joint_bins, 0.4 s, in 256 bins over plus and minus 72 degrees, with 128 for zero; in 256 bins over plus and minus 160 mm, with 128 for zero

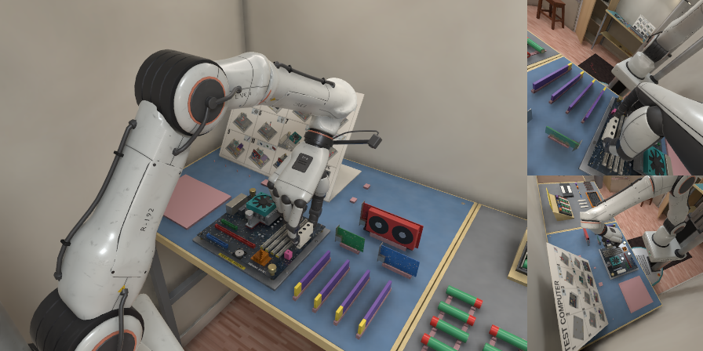R joints -11 32 84 -46 125 134, 532 65 64, 0 0 -100, -97 -24 0, 29, tips 20 31 177, 21 100 178, 9 64 89, -15 60 79, -31 60 72. Torso joints 406. Base. Camera 65 -424 667, 49 67 -56, 79 -61 -4

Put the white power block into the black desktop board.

128 129 129 130 124 131 27 128 128 128 128 128 128 128 128 128 128 128 128 128 128 128 128 128 128 128
